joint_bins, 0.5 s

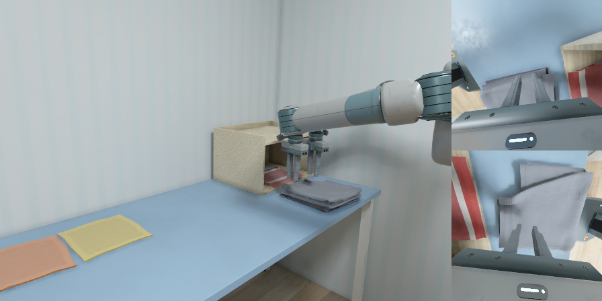R joints 91 13 -117 69 100 -65 -36, 709 -82 122, 0 1 -100, -100 1 0, 30. L joints 76 15 -88 68 78 -83 -36, 710 58 124, 0 1 -100, 100 -1 0, 29. Torso joints 815. Base. Camera -285 1123 563, 81 -55 -22, -56 -83 1

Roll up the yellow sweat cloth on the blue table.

128 130 128 129 128 129 127 59 128 126 127 126 127 127 129 59 128 126 223 138
